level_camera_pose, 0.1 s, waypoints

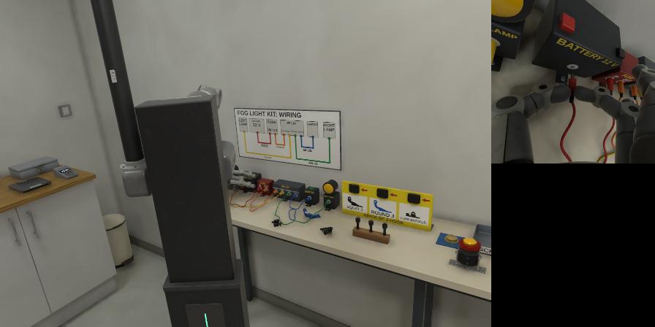R -92 691 1701, 72 62 31, 67 -53 -51, 4, tips 0 -16 159, 30 93 176, 0 12 161, -30 93 176. Base. Camera 733, -3 31 95, 99 10 0
R477673675572562531567447449004t500500500i500500500m500500500r500500500 B500500500

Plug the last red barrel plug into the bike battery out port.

R479673678572562531568447449001t500508495i500499501m500487493r500499501
